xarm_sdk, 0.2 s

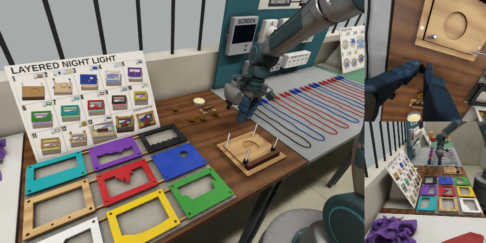R 517 6 55, -3 10 -99, -28 95 11, 14. Base. Camera -65 399 503, 78 -21 -59, -22 -97 5
arm.set_servo_cartesian([516.8, 5.6, 54.8, 173.8, 0.0, -163.5])
arm.set_gripper_position(137)
base.move(0.0, 0.0, 0.0)

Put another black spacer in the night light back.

arm.set_servo_cartesian([497.3, -0.4, 101.1, 174.0, -0.3, -163.5])
arm.set_gripper_position(0)
base.move(-0.2, -0.1, 0.0)
